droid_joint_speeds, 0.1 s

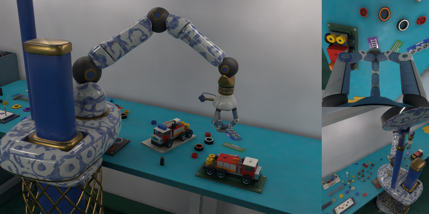R joints 45 53 -45 86 42 59 -75, 215 -507 131, 1 0 -100, 90 -44 1, 6, tips 0 -11 133, 10 6 133, -9 5 132. Torso joints 586. Base. Camera -1096 -694 757, 87 30 -39, 33 -94 2

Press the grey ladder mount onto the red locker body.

[0.64, -0.06, 0.23, -0.07, -0.21, -0.10, -1.23, 1.00, 0.000, 0.000, 0.000, 0.000, 0.000, 0.000, 0.000, 0.000, 0.000, 0.000, 0.000, 0.000, 0.00]
